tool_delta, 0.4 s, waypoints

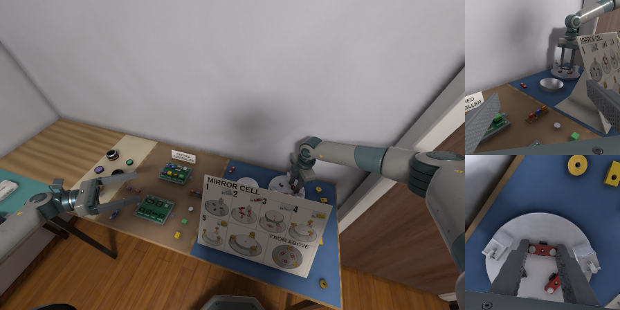R 290 774 501, -2 100 0, 22 1 -98, 41. L -354 599 387, 91 16 39, 41 -22 -88, 128. Base. Camera 1570, 0 74 67, 100 0 0

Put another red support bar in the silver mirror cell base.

R500500500500501500511 L501501500500500500500 B500499500
